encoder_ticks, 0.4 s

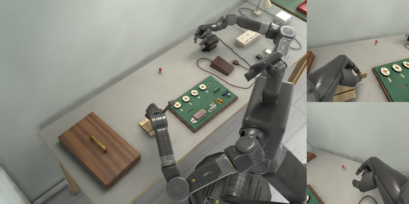R joints 104 95 -90 101 120 -46 22, 481 -418 182, 14 69 -71, 98 -20 0, 7, tips 15 31 124, 15 63 125, 6 43 74, -10 40 66, -22 39 60. L joints 66 46 -55 108 78 -57 41, 502 70 87, -23 -52 -82, -92 39 1, 0, tips 15 -40 124, 17 -53 125, 7 -45 62, -10 -43 56, -22 -41 51. Torso joints 191. Base. Camera 191 958 1406, 23 -56 -80, -91 -41 3
3230,3127,1025,3192,3416,1520,2301,7,15,31,124,15,63,125,6,43,74,-10,40,66,-22,39,60,2803,2571,1418,3279,2935,1394,2518,0,15,-40,124,17,-53,125,7,-45,62,-10,-43,56,-22,-41,51,191,0,0,2048

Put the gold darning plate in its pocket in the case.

3230,3127,1025,3193,3415,1520,2303,7,15,31,124,15,63,125,6,43,73,-10,40,66,-22,39,60,2782,2515,1381,3456,2727,1337,2800,0,16,-49,121,18,-46,123,7,-45,62,-10,-43,56,-21,-41,51,191,0,0,2048
